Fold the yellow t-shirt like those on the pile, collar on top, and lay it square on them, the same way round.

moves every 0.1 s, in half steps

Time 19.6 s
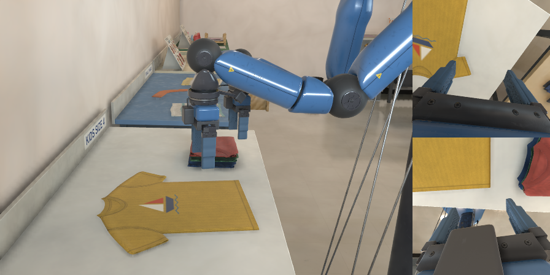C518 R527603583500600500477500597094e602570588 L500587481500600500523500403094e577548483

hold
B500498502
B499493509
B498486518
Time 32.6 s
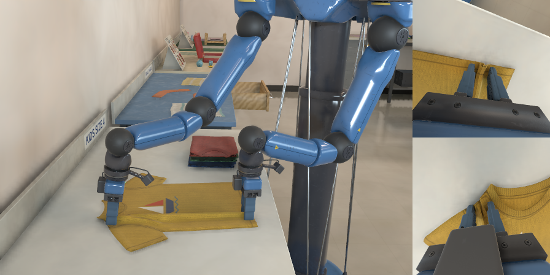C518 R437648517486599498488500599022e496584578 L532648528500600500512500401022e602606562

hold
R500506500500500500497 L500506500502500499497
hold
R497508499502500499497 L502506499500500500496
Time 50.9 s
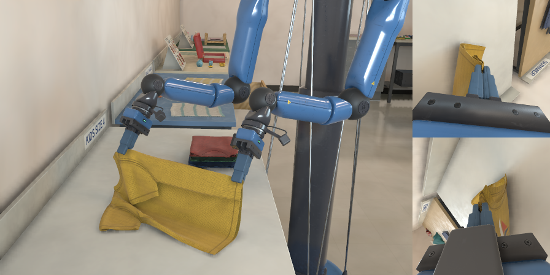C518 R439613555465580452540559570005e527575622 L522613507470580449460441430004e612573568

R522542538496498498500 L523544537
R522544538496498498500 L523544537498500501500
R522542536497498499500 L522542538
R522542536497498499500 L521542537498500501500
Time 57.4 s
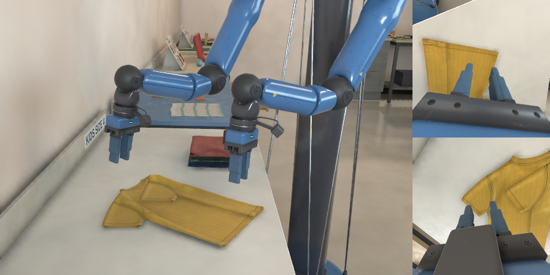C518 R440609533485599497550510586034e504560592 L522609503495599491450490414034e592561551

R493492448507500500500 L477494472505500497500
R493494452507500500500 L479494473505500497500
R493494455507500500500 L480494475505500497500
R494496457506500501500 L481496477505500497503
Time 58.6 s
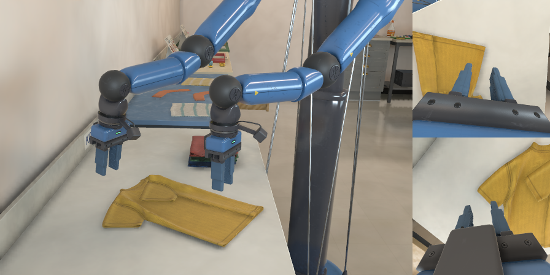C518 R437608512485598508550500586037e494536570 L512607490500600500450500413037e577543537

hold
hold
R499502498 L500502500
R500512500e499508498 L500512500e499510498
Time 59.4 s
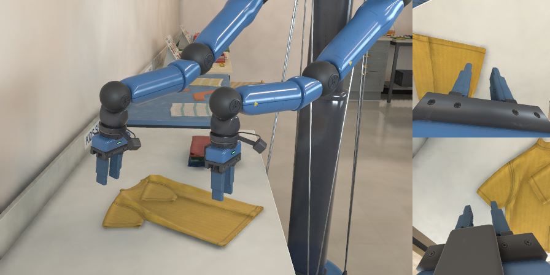C518 R437616512485598508550500587037e493543569 L512616491500600500450500413037e577550537

R500544500e499536498 L500544500e499538498
R500538500e500538500 L501538502e500538500
R500538500e500538500 L501538502e500538500
R501536502e500540500 L501536502e500540500
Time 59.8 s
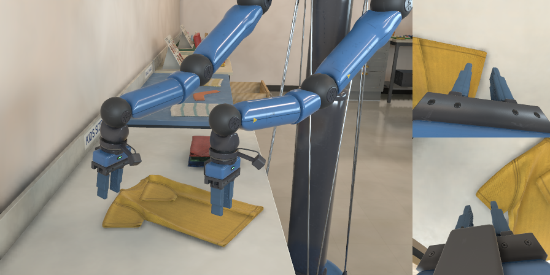C518 R437625512485598508550500587037e493551569 L512625491500600500450500413037e577558537

R500534500e500540500 L500536500e499538498
R500536500e500538500 L500538500e499538498
R500538500e500538500 L502538499e500538500
R500536500e500538500 L502534499e500540500
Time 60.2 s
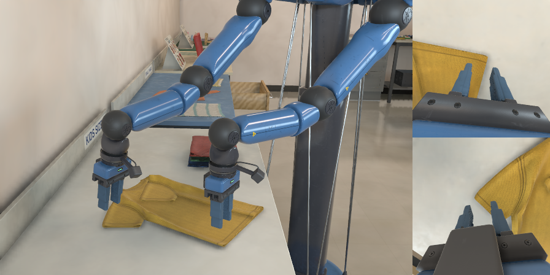C518 R437634512485598508550500587037e493559569 L512634491500600500450500413037e577567537

R500536500e500538500 L501536502e500540500
R500536500e500540500 L501538502e500538500
R501536502e500540500 L501536502e499538498
R501528502e501542502 L500528500e500538500
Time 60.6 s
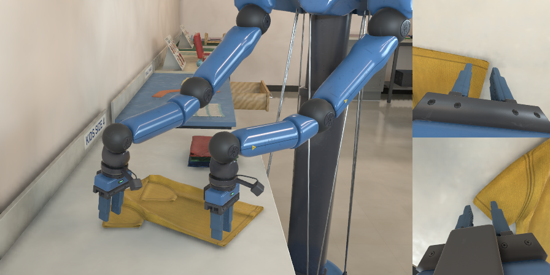C518 R437642512485598508550500587037e493568569 L512642491500600500450500413037e577575537

R500516500e501534502 L500516500e500530500
hold
hold
hold
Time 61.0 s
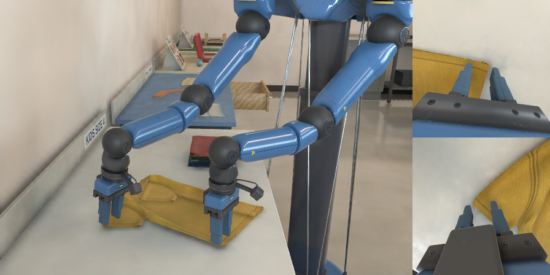C518 R437644512485598508550501587037e494572569 L512644490500600500450500413037e577579537

hold
hold
R499504503499500498500 L500504500
R500510507498500497500 L498510501
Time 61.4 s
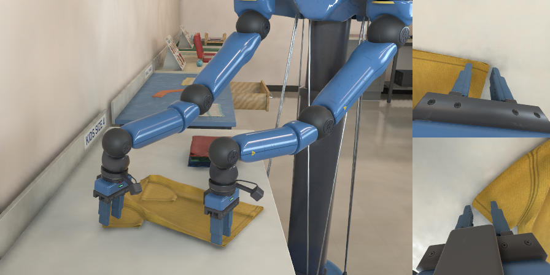C518 R437645512486599508550500587037e493572570 L512645491500600500450500413037e577579537

R499514510497500495500 L498516504
R499512513497500495500 L496518505
R499508513498500494500 L498520504502500499500
R499506510498500494500 L498518504
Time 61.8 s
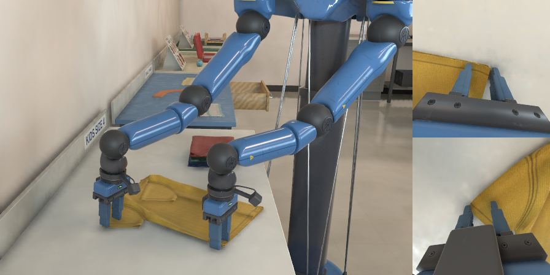C518 R436647515490599506550500587037e492574572 L511648491500600500450500413037e576578537

R500506507498500497500 L499510503
hold
R498506501 L499508503
R497508499
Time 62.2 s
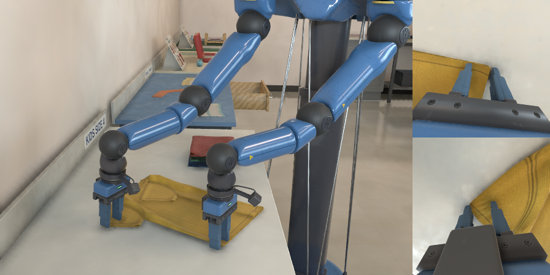C518 R436648515491599505550500587037e492574572 L511648491500600500450501413037e575577536

R498508501
hold
hold
hold
R500508500500500500495 L501508502500498500496
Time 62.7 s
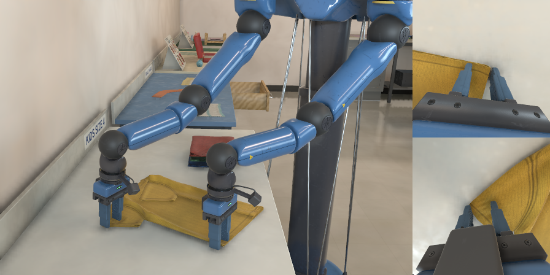C518 R436648515491599505550500587037e492574572 L511648491500600500450500413037e575577536

hold
hold
hold
hold
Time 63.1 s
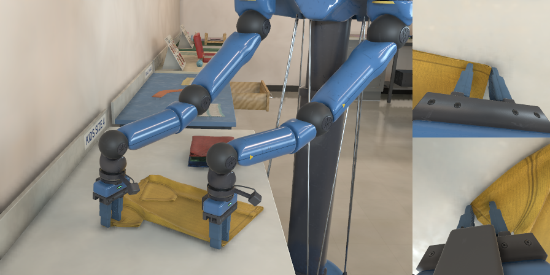C518 R436648515491599505550500587033e492574572 L511648492500600500451500413033e575577536

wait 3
L500510500
hold
R498510501502500499496 L500508500500502500496
hold
R501508502500500500492 L501508502500500500492
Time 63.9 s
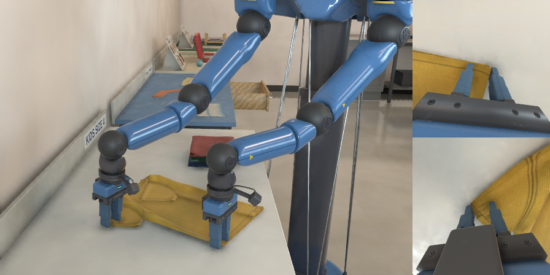C518 R436648515491599506550500587033e491573572 L511648492500600500450501413033e575577536

L502508503
R500510504500500500490 L503510505500500500490
R499508503500500500496 L502508503
R501508502500500500494 L502508503500500500495
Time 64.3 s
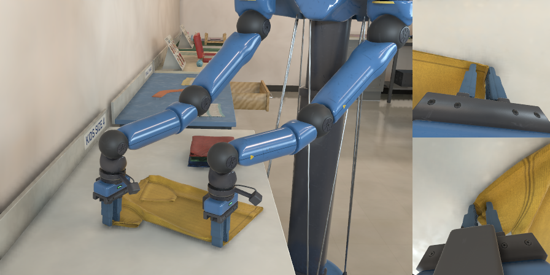C518 R436648516491599505550500587017e492574573 L512648492500600500450501413018e576578537

R501510502 L503510505
R502510503502500499496 L503510505500500500495
L503510505
R501508502500500500495 L503510505500500500495
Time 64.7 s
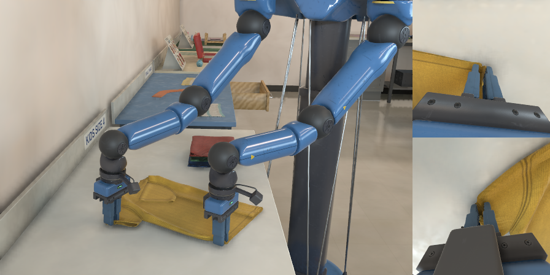C518 R437648516491599505550500587008e492575573 L512648493500600500450500413008e577580538

R502510503 L504510507
R502510503500500500495 L503508505500500500495
L504508507
R502508503 L504510507
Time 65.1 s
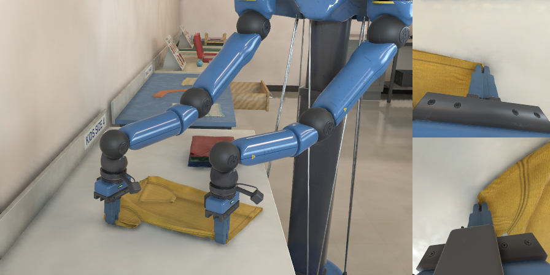C518 R437648516491599504550501587004e493576574 L513648494500600500450500413003e578581539

L504510507
R500510504
L505510504
R502508503
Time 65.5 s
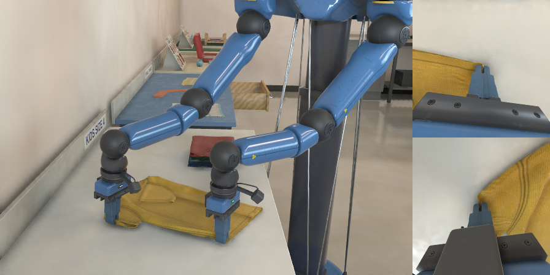C518 R437648517491599504550501587004e493577574 L513648495500600500450500413003e579582540

hold
hold
R502500503 L504504502500500500500
R502490503498500501500 L504500502497500502500
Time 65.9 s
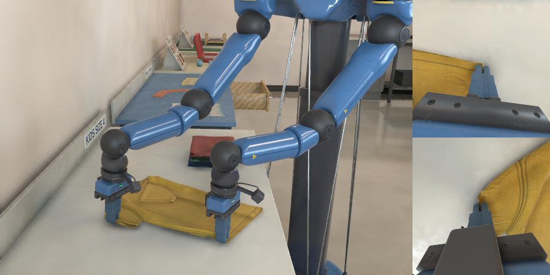C518 R437648517491599505550500587004e493577575 L513648495500600500450500413003e579583540

R501480502 L501496502495500503500
R502472503496502500500 L502492503495500503500
R504470507494502502500 L504490502495500503500
R505470508494500502500 L504488502493500504500
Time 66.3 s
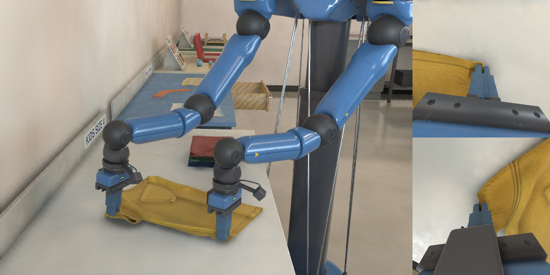C518 R438642518490599501550505586004e495582578 L513646495497600495450494413003e581587542

R505470508494500502500 L502486503493500504500
R506468510494500502500 L502488503492500503500
R510466515494500502500 L502488503490500504500
R513466520492500503500 L504486507492500505500
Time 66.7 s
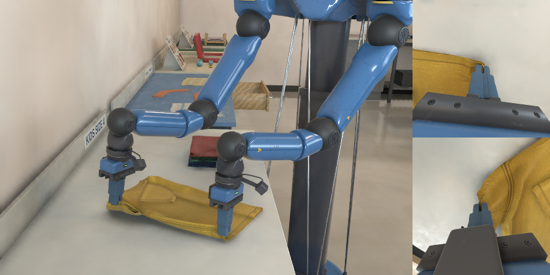C518 R439634521488599495550510586004e498587582 L514644496494599489451487414003e584590545

R515466524492500503500 L506486510492500505500
R517468527492500503500 L506486510492500505500
R516472530492500503500 L506488510492500505500
R517476532492500503500 L506490510490500506500
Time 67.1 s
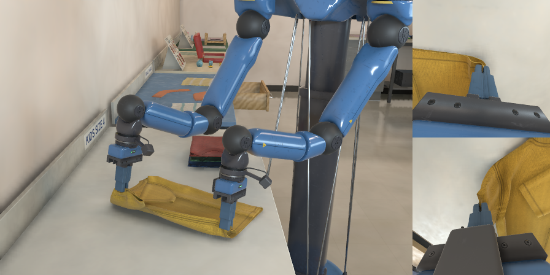C518 R443628527486598489550517585004e502594588 L515641498490598482451480415003e588595549

R520476535491498501500 L506492513490500506500
R525478539491498501500 L507490515489500505500
R525480543492500503500 L510490515489500505500
R525482543492500503500 L510492515490500506500
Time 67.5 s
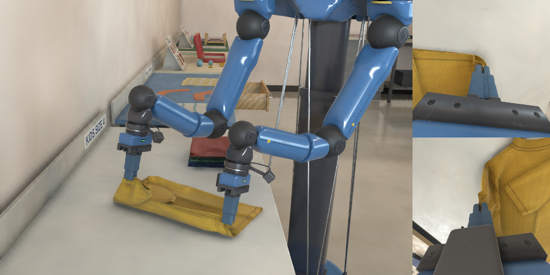C518 R448623536485597482549523584004e507600596 L517639501485596474452471417003e593599554

R525486543490500504500 L510494515490500506500
R528492544489500502500 L510496515490500506500
R528498544491500501500 L509500514490500506500
R525504543492498503500 L508502516490500506500
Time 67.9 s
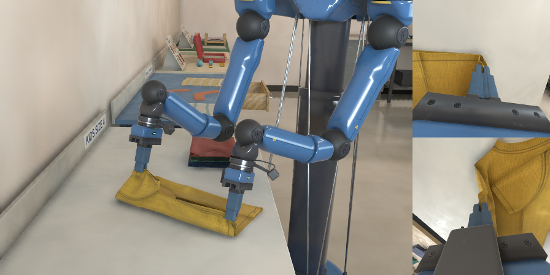C518 R454621545483595475548530582004e514605605 L519638505481593467454462420003e598603559

R525508543490498504500 L510502515490500506500
R526512545490500504500 L510502515490500506500
R527514542492500503500 L509504514489500505500
R523516540491500501500 L509504514489500505500
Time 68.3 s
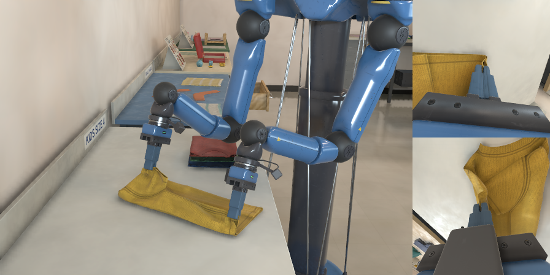C518 R459624555481593468547537580003e523610615 L521639508477589460456454423003e604606563

R521518537489498502500 L509506514492500505500
R519518533490498504500 L507506512492500505500
R518522529492500503500 L506508510490500506500
R517526527492500503500 L505508508490500506500
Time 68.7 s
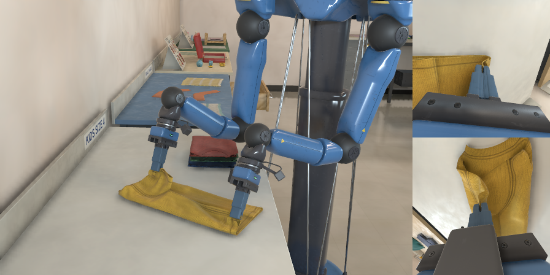C518 R463628561480590462545543578003e532612624 L522640510474585455458448426003e609608567

R516528525492500503500 L504508507492500505500
R514530522492498503500 L504510507492500505500
R510530515492498503500 L504512507492500505500
R506530513492500503500 L503512505493500504500
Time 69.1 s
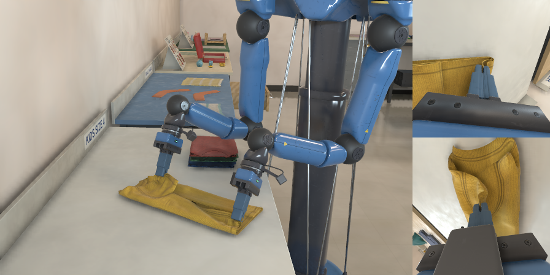C518 R466635566478587456544549576003e541613630 L523643512470580449460441430003e614610570

R505528511494500502500 L502508503493500504500
R505526508495500503500 L501508502493500504500
R506524506495500503500 L501510502493500504500
R503524505494498502500 L501508502493500504500
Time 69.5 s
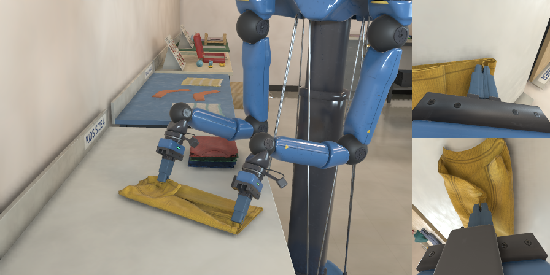C518 R467641568477585452543553573003e547612633 L523645512468577445462436433003e616611571

R502522503494498502500 L501508502495500503500
R501518502 L500508500495500503500
R501510502498500501500 L500504500
R500504500
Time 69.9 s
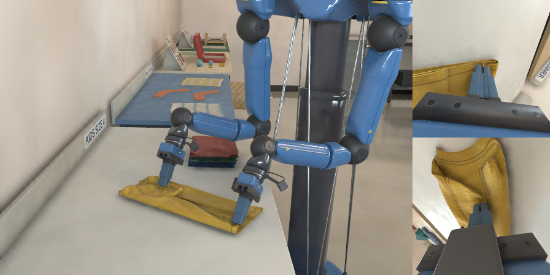C518 R467644568477583450542555572003e549612635 L523646512466575442463433435003e618611572

hold
R500500500
hold
R500496500
R500488500 L500498500
R499480498498500501500 L500494500499500498500
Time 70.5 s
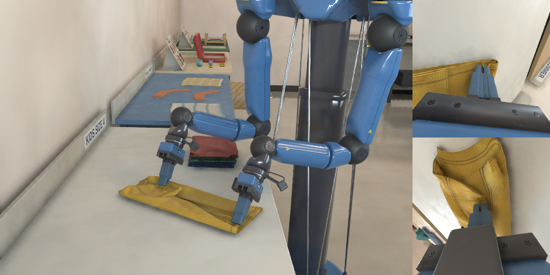C518 R467643568477583450542555572003e549612634 L523646512466575443463433435003e618611572

R498476497 L500494500
R496476493 L499494498
R495480492 L499494498
R493486488498500501500 L499494498
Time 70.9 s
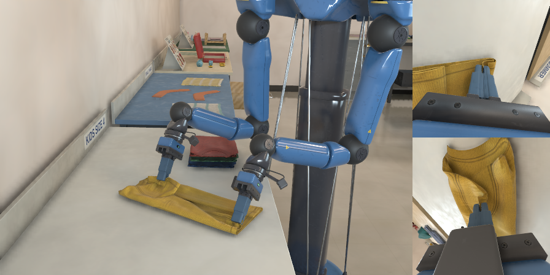C518 R466639567477583450542556572003e547612634 L523645512467575442462433435003e618611572

R488488481 L498496497
R490492480 L498496497
R491498486
R496504493 L499500498
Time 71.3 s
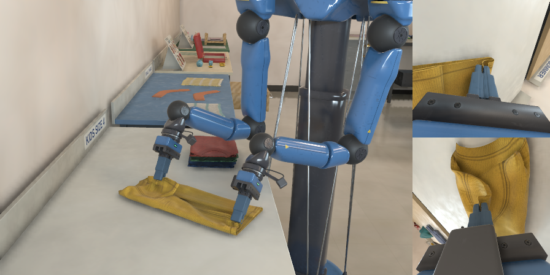C518 R464637564476583449541556572003e544612632 L523644512467575442462434435003e617611572

R499512498
R501518502 L499502498
R501522502
R500522500 L500502500
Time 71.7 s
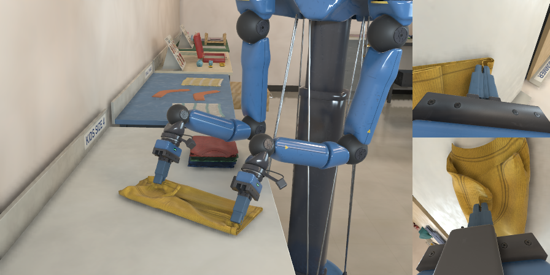C518 R464641563476583449541556572003e545612632 L523644511467575442462434435003e617611572

R500512500
hold
hold
R505496508 L503498501
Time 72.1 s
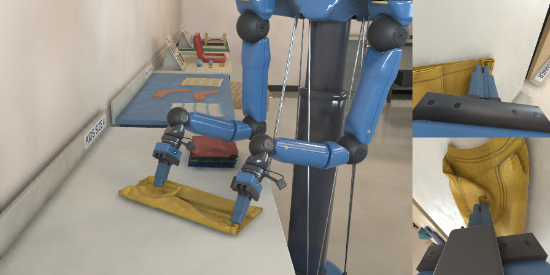C518 R464642563476583449541556572003e545612633 L523645511467575442462434435003e617611572

R511494517499498498500 L504498502
R513494520 L502498503498500501500
R511494517 L502498503
R507496512501500497500 L502498503
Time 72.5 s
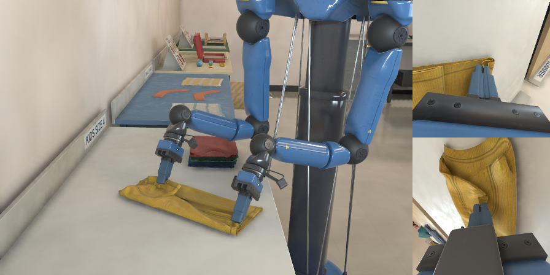C518 R466641567477583448541556572003e548612634 L523644512467574442463433436003e618611572

R504496510501500497519 L501498502500500500519
hold
R500498500 L500498500
L500496500
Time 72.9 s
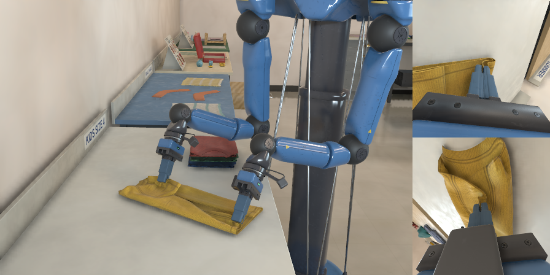C518 R467641568478583449542555572003e548612634 L523644512467574442463433436003e618611572

R500496500
L500496500
R500498500497498499500
R502498499
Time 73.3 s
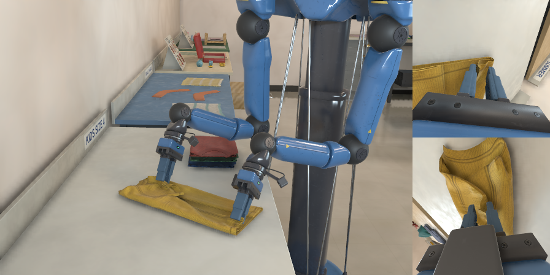C518 R467640568479583448542556572022e548612634 L523643512467574442463433436022e618611572

R501498502 L501498502
R501496502 L501496502
R501496502501498497500 L501496502
R505494508501498494500 L504494507
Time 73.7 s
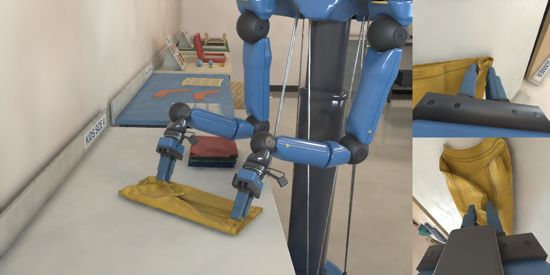C518 R467640568479583447541556572022e548612633 L523643512467574442463433436022e618611572

R508494516504498491500 L507492512502500499500
R512490523505496490500 L512490519503500498500
R514486526505494490500 L516486521
R513486525505496490500 L517484520503500498500
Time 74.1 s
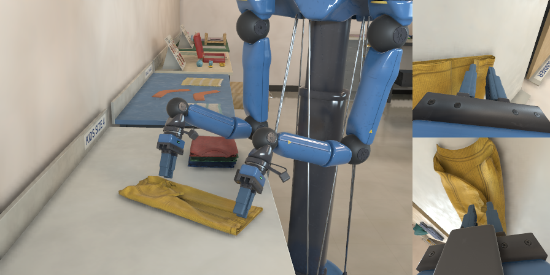C518 R469637573487585450543550575022e547612632 L526640516467575443462434435022e620611573

R510484520505498490506 L517482515503500498506
R505480511507498493500 L514480510507500496500
R502478506511500495500 L513480506512500493500
R499476503511500495500 L511474503515500493500
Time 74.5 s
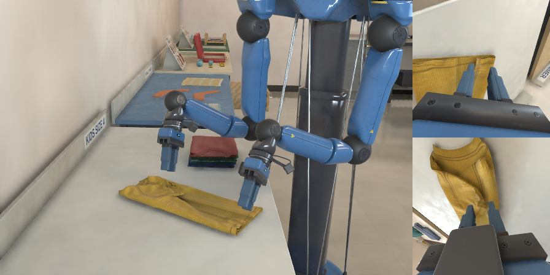C518 R471633576493589455545543578028e543612631 L529636519470579447460439431028e620611573

R498472504511502495500 L511470503515500493500
R499468503512502497500 L510468501512500493500
R499468503512500497500 L509468499512500493500
R499480503 L506480498
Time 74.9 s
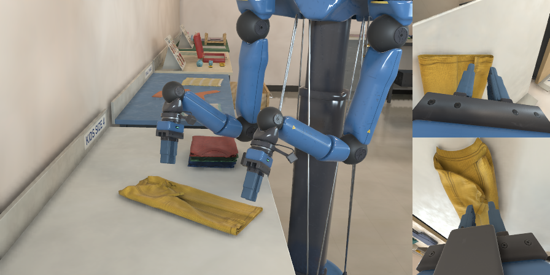C518 R470627577495593463547535581028e536612628 L531630519474586456457449426028e616610571

L502492499
hold
hold
R500498500
R500492500e497492499 L500492500e500492500
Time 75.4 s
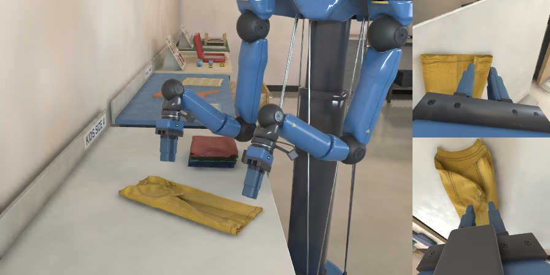C518 R470626577495593463547534581028e535612627 L532629519474586456457449425028e615610570

R500478500e499478498 L500478500e500478500
R500464500e499464498 L500464500e500464500
R502452499e496458498 L501454502e497458499
R502446499e493458497 L501446502e494456499
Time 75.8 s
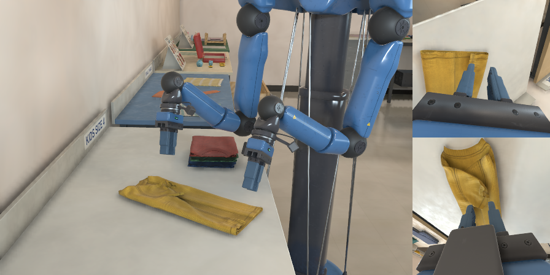C518 R470620577495593463547534581028e535606627 L532623519475586456457449425028e615603570

R500454500e496458498 L500452500e496458498
R500458500e499460498 L500458500e499458498
R501462502e500460500 L500462500e500460500
R500462500e500460500 L500462500e500460500
